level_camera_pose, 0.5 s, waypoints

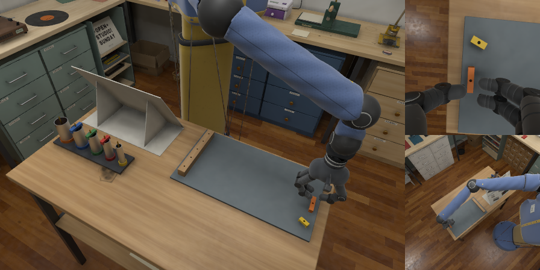R 397 791 533, 0 100 0, -89 0 45, 18, tips 0 -21 158, 15 19 160, -15 19 160. Base. Camera 853, 2 70 72, 100 -3 0
R599698383500600500411500545018t500500500i500500500m500500500 B500500500

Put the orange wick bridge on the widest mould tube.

R599698383500600500411500545026t500496500i500505500m500505500
